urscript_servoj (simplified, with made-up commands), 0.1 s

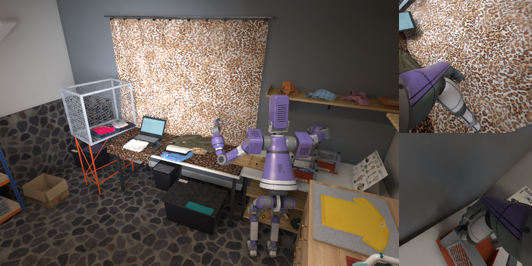R joints 127 59 -122 66 -114 73 -78, 551 -561 161, 0 0 -100, 7 -100 0, 10, tips 16 33 124, 24 58 125, 7 58 125, -10 43 55. L joints 41 41 32 106 73 -51 65, 559 411 422, 67 -74 -2, -74 -67 0, 96, tips 15 12 123, 21 -106 124, 4 -106 125, -13 -107 122. Torso joints 398. Base. Camera -1642 557 1340, 90 4 -43, 4 -100 1
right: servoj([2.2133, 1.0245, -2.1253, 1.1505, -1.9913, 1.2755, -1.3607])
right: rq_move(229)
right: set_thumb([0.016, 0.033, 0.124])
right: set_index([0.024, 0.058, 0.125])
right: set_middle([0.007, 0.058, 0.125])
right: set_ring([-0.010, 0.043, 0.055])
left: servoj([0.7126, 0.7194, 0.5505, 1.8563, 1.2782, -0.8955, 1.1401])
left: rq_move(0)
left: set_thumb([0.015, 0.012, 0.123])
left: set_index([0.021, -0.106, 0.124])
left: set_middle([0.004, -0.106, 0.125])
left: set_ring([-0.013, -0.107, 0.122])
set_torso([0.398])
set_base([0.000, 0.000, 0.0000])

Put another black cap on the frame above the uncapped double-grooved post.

right: servoj([2.2032, 1.0223, -2.1254, 1.1459, -1.9911, 1.2664, -1.3563])
right: rq_move(255)
right: set_thumb([0.017, 0.059, 0.113])
right: set_index([0.021, 0.046, 0.120])
right: set_middle([0.005, 0.043, 0.117])
right: set_ring([-0.010, 0.042, 0.056])
set_base([0.000, 0.000, 0.0002])
